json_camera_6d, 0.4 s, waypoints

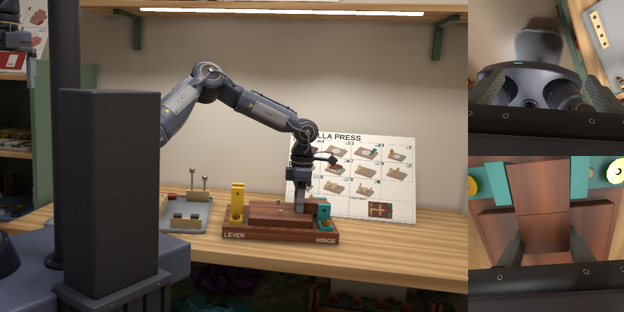R 191 147 1283, -5 98 17, -5 17 -98, 54. L -530 -169 1007, -4 98 17, 61 -11 79, 110. Base. Camera 436, 4 -98 -17
{"right": {"position": [0.191, 0.147, 1.283], "rotation": [0.998, 0.057, -0.037, -0.046, 0.171, -0.984], "gripper": 0.054}, "left": {"position": [-0.530, -0.169, 1.007], "rotation": [-0.791, -0.139, 0.595, 0.610, -0.110, 0.785], "gripper": 0.110}, "base": [0.000, 0.000, 0.000]}

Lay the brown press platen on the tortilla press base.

{"right": {"position": [0.191, 0.147, 1.283], "rotation": [0.997, 0.065, -0.036, -0.046, 0.169, -0.985], "gripper": 0.066}, "left": {"position": [-0.531, -0.169, 1.007], "rotation": [-0.791, -0.139, 0.595, 0.610, -0.111, 0.785], "gripper": 0.110}, "base": [0.000, 0.000, 0.000]}
